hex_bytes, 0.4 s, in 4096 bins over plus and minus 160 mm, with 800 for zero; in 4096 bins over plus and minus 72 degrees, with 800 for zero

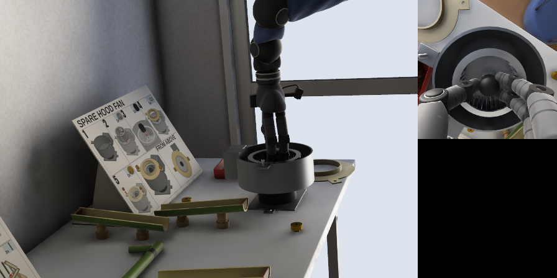R 118 489 1664, 1 100 0, 13 0 -99, 23, tips 0 -22 176, 15 22 178, -15 24 177. Base. Camera 1412, -2 26 97, 100 9 0

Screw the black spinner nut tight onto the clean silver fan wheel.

81B8138017FE801C92F1E800800800800800800800800800800800800
